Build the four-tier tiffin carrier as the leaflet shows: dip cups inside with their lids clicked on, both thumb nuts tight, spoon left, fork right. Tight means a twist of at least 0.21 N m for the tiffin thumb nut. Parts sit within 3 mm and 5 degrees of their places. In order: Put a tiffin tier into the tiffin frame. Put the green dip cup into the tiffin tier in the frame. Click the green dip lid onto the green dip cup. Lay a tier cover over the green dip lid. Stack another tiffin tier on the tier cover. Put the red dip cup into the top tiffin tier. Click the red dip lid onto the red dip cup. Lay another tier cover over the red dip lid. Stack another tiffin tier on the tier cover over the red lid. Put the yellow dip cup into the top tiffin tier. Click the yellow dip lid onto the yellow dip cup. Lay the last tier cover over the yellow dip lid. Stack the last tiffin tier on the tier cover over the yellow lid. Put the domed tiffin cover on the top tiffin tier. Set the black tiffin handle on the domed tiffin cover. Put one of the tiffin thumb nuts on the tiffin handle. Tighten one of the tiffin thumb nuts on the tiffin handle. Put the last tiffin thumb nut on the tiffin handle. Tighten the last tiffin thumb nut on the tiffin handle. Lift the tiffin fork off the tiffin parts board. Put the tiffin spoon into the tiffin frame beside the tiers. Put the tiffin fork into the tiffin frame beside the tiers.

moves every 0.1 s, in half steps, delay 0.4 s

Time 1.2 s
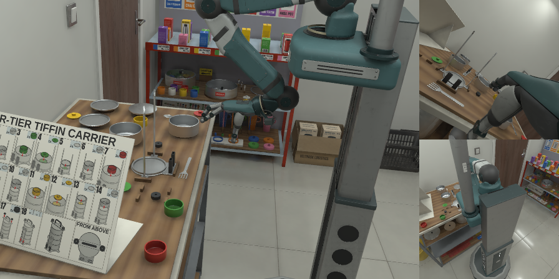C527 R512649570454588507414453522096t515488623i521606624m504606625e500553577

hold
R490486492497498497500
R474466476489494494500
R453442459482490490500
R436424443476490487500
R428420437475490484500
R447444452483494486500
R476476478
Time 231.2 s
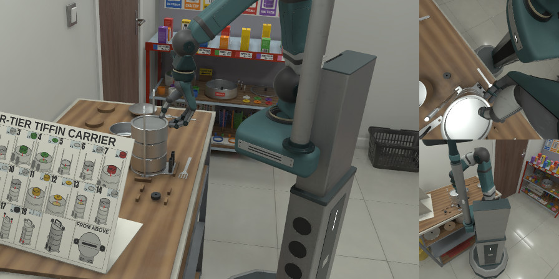C527 R472634551436577496577564503021t515529625i521565626m504565625e554525570

R522474501
R520470500500498500500
R512480501
hold
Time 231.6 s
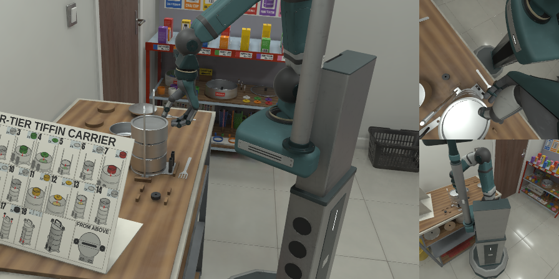C527 R475633551436577495577564504021t515529625i521565626m504565625e556525571

hold
hold
hold
hold
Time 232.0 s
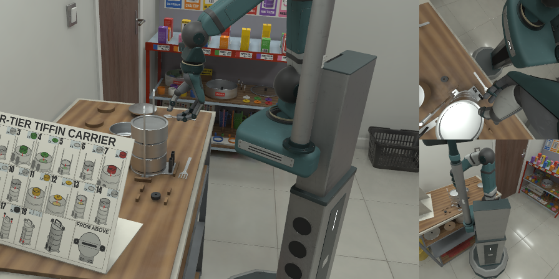C527 R478628551436577495577564504021t515529625i521565626m504565625e562524573

hold
R499486514500504500500
R498472526500508500500
R497466534500512500500
R495470532500512500500
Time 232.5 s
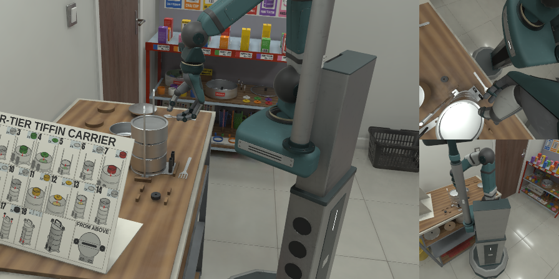C527 R478628551436577495577564504021t515529625i521565626m504565625e562524573

R495480522
hold
hold
hold
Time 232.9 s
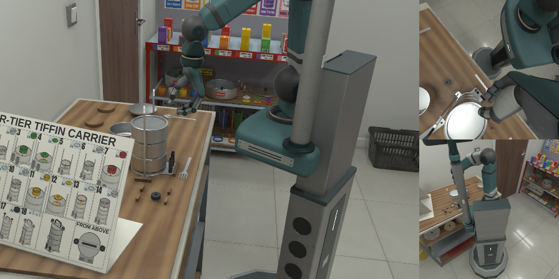C527 R478623557436577499577564500021t515529625i521565626m504565625e566524574

B500500501
B500500505
B500500511
B500500517
B500500522
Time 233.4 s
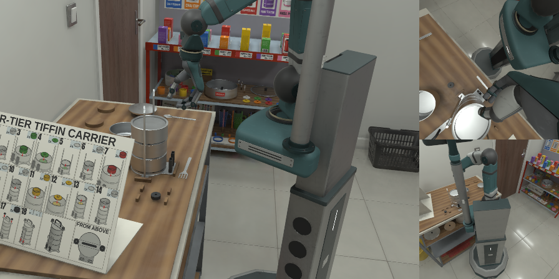C527 R477621559436577500577564498021t515529625i521565626m504565625e566524574

B500500528
B500500533
B500500538
R500500498 B500500543
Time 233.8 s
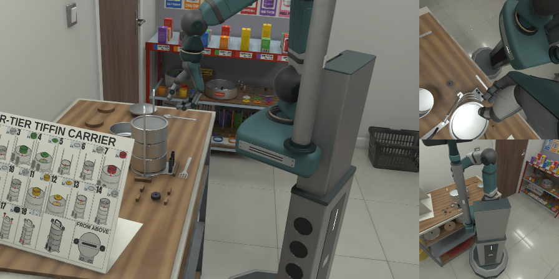C527 R478621555436577498577564501021t515529625i521565626m504565625e566524574

B500500549
B500500554
B500500558
B500500562
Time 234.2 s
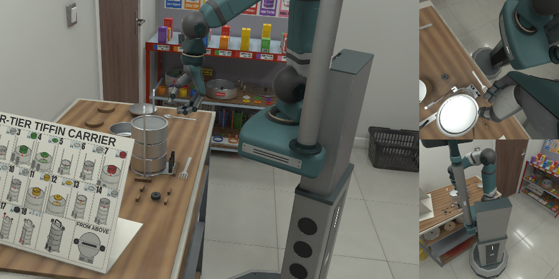C527 R479621547436577492577564507021t515529625i521565626m504565625e565524573

B500500566
B500500570
B500500574
B500500577
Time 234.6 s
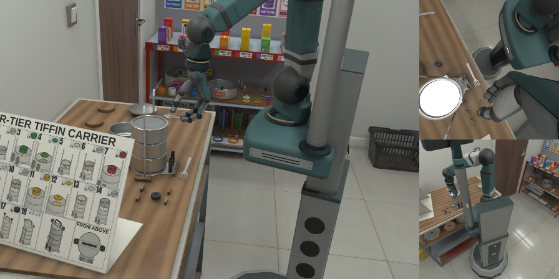C527 R483621530439577482574564520021t515529625i521565626m504565625e564524570

B500500580
B500500582
B500500584
B500500587
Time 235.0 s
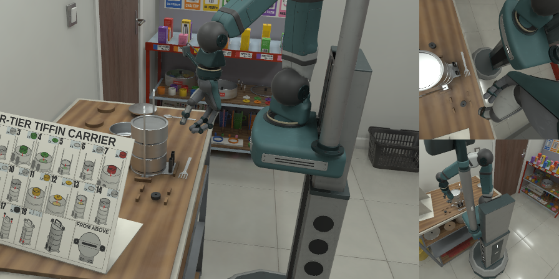C527 R493621511444577469568564535021t515529625i521565626m504565625e563524567

B500500588
B500500590
B500500590
R502500500 B500500591
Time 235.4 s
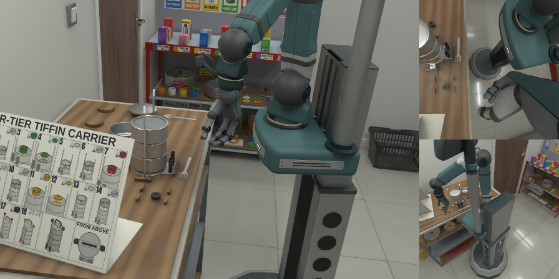C527 R508621493453577457558564550021t515529625i521565626m504565625e563524563

B500500591
B500500592
B500500591
B500500589
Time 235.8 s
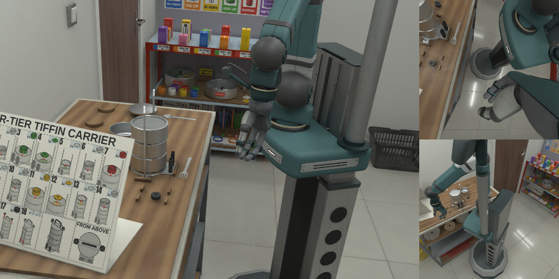C527 R526621479463577448546564562021t515529625i521565626m504565625e564524561

B500500588
B500500586
B500500585
B500500583
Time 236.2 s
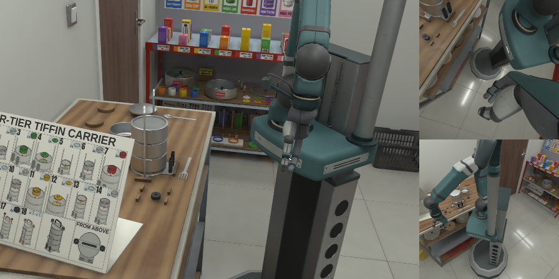C527 R550621468478577440528564572021t515529625i521565626m504565625e566524557

B500500580
B500500576
B500500573
B500500570
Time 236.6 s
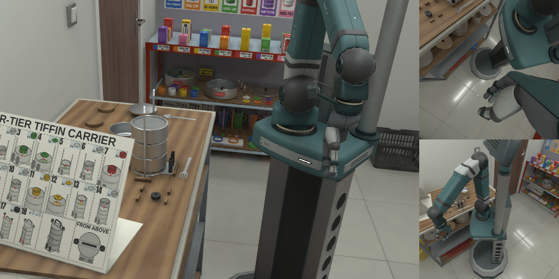C527 R578621465496577436507564577021t515529625i521565626m504565625e568524554

B500501566
B500501561
R498500498 B500501557
B500501553
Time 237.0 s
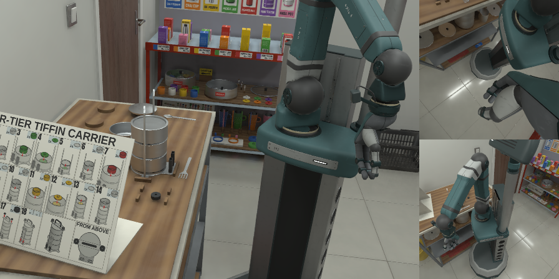C527 R597621466508577437492564576021t515529625i521565626m504565625e570524553

B500501548
B500501543
B499501538
B499501533
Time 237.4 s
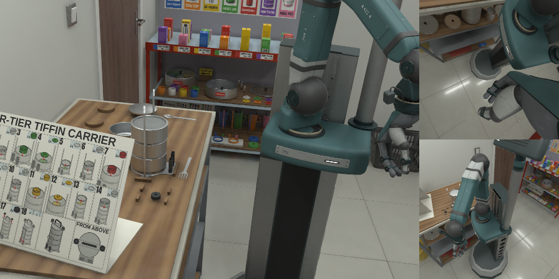C527 R615621471519577439478564574021t515529625i521565626m504565625e573524551

B500501527
R498500500 B500501522
B500501515
B500501510
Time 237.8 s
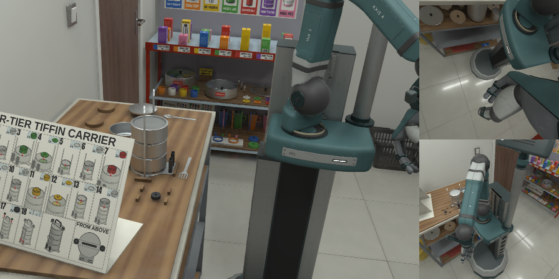C527 R626621477527577442469564570021t515529625i521565626m504565625e575524551

hold
B494501501
B483501500
R499498504 B469501502
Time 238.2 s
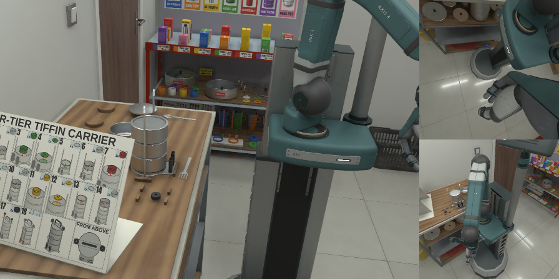C527 R632622480531577444465564568021t515529625i521565626m504565625e576524551

B457500506
B447500508
B440499507
B435499506
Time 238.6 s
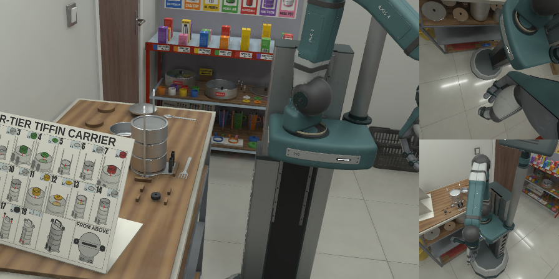C527 R632622482531577444465564569021t515529625i521565626m504565625e576524553

B433499505
B434499503
B439499503
B447499503
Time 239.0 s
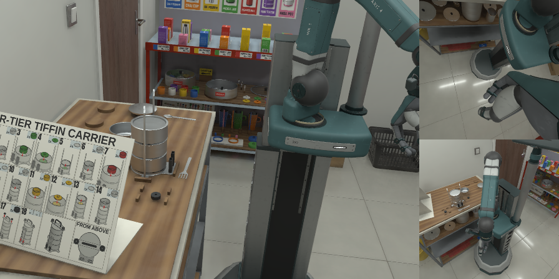C527 R635622503531577444465564568021t515529625i521565626m504565625e578524574

B457499502
B469499501
B482499500
hold
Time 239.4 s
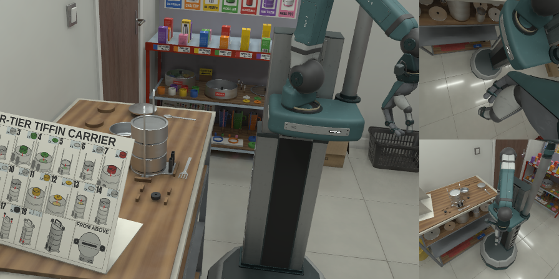C527 R638621531531577444464564568021t515529625i521565626m504565625e581524601

B499499498
B499499497
B497499498
B496499498
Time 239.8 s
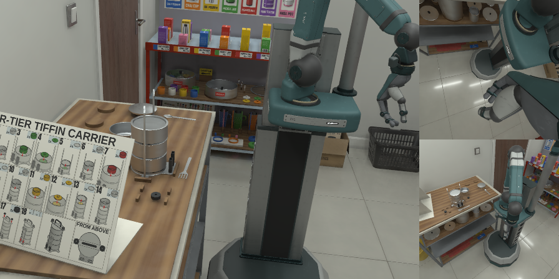C527 R640621545532577444464564568021t515529625i521565626m504565625e583524614

B496499499
B495499499
B494499500
B493499500
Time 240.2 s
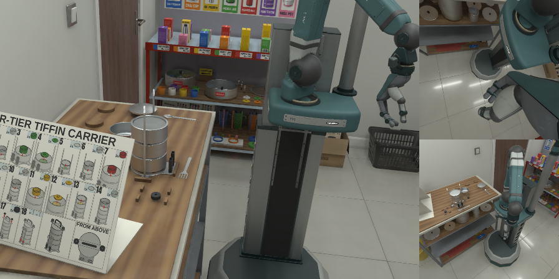C527 R640621545531577444464564568021t515529625i521565626m504565625e583524615

B492499499
B491499499
B490499499
B490499499
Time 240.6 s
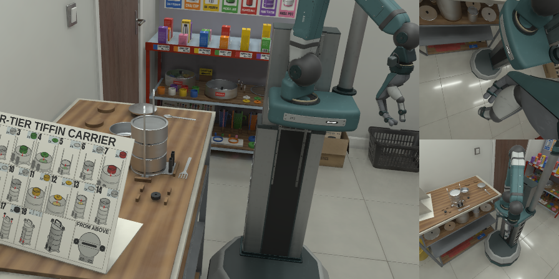C527 R640621548531577444464564568021t515529625i521565626m504565625e583524618

B490499499
B490499499
B489499499
B489499499
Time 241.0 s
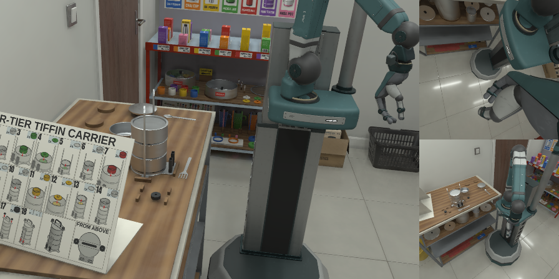C527 R641621551531577444464564568021t515529625i521565626m504565625e584524621

B488499499
B488499499
B489499499
B489499499
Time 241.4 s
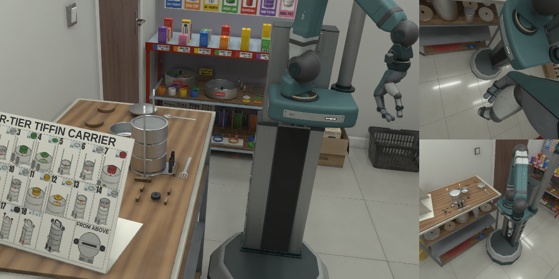C527 R641621555531577444464564568021t515529625i521565626m504565625e584524625

B489499499
B489499499
B490499499
B490499499
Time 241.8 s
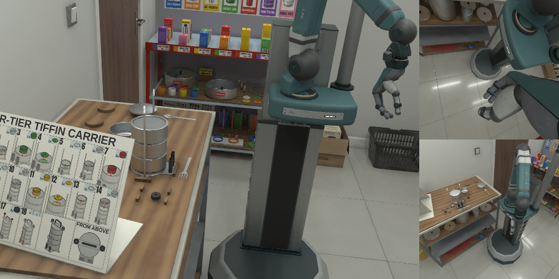C527 R641621560531577444464564568021t515529625i521565626m504565625e584524630

B491499499
B491499499
B492499499
B493499499
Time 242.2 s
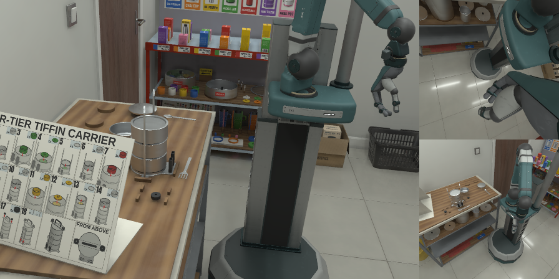C527 R642621564532577444464564568021t515529625i521565626m504565625e585524634

B494499499
B494499499
B495499500
B496499500
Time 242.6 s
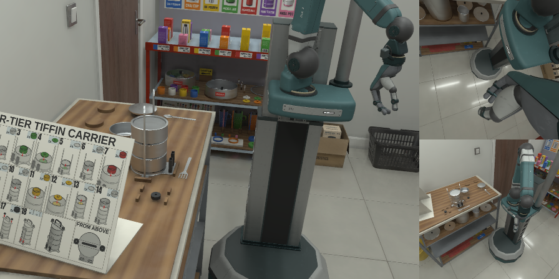C527 R642621568532577444464564568021t515529625i521565626m504565625e585524638

B497499501
hold
hold
hold
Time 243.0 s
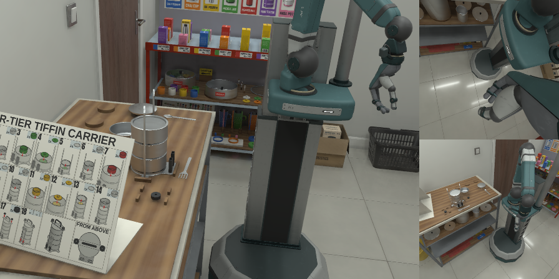C527 R642621570531577444464564568021t515529625i521565626m504565625e586524640

B500500500
hold
hold
hold
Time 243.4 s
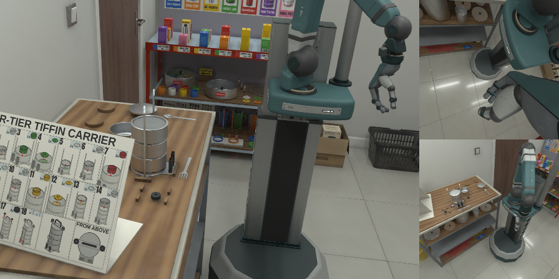C527 R642621571531577444464564568021t515529625i521565626m504565625e586524641

hold
hold
hold
hold
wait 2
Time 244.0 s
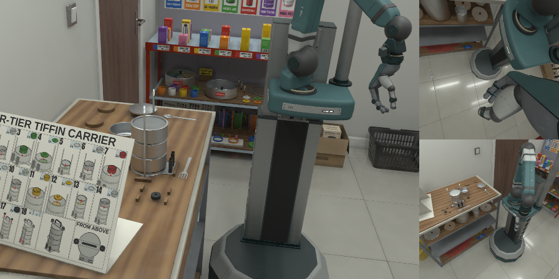C527 R642621571531577444464564568021t515529625i521565626m504565625e586524641

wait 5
R471496494505520503500t500497500i500503500m500503500
R439494489509542506500t500485500i500515500m500515500
R408498489510562508500t500473500i500526500m500524501
R391506493510574508500t500468500i500534499m500531501
R386514498507582506500t500465494i500535493m500535496
R387520504505584505500t500469490i500528490m500535488
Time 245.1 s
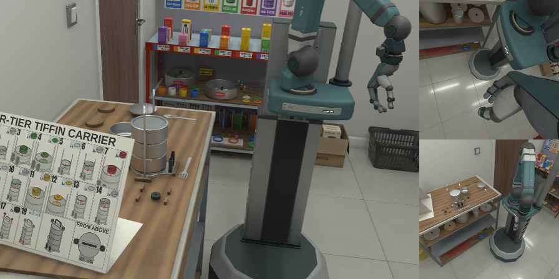C527 R638621570525579443469562572024t515528625i521566626m504566625e586524641

R389522511502584502500t500477489i500520490m500524489
R393524514500584502500t498486493i500512493
R399528515498584502500t500494496
R402530516496584501500
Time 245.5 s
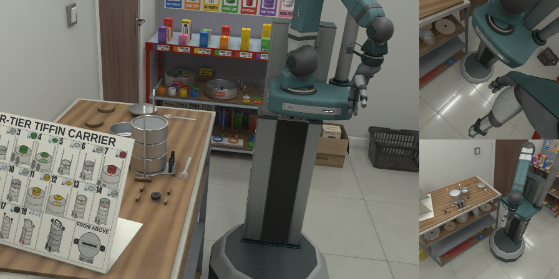C527 R612623569486582445514557581096t515485621i521610621m504610622e584524645

R404530516494584501500
R404528518494584501500
R404528518492584500500
R404530516492584500500
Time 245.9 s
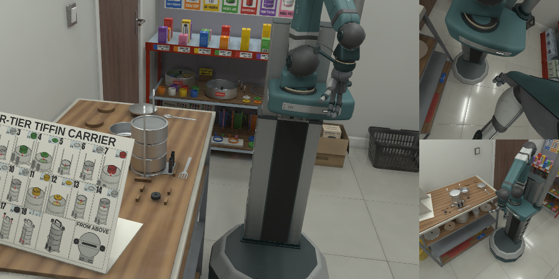C527 R591628571460581458552558563096t515472614i521621614m504622615e584524647

R404530516490582500500
R404528518489582502500
R400528519487582501500
R398528519487582501500
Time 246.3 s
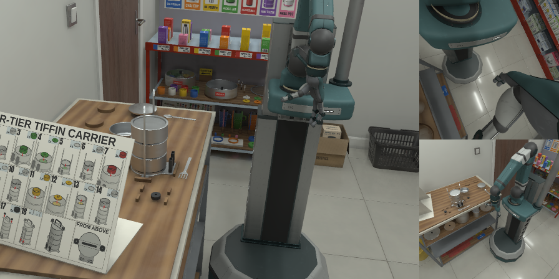C527 R571634576442580484577560520096t515472614i521622614m504623615e586524647

R395528520485582503500
R391528522485582505500
R386528525483582504500
R384526526482580506500
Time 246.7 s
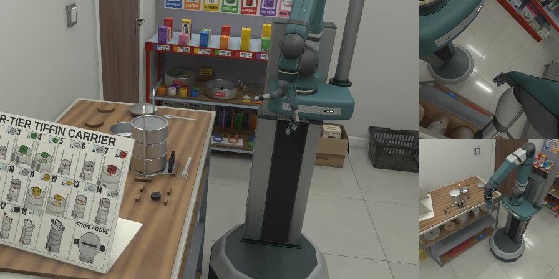C527 R551640580441579514574560470096t515472614i521622614m504623615e586524642

R380526527480580506500
R375524528480580508500
R371524532478578509500
R366522533475578511500
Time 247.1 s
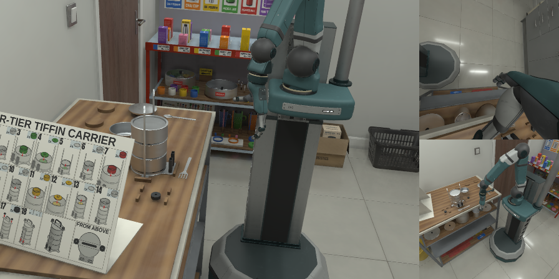C527 R530646585454581537542556429096t515472614i521622614m504623615e581524634

R360518531473576513500
R356514531471574512500
R355510528470572514500
R355506526468568516500
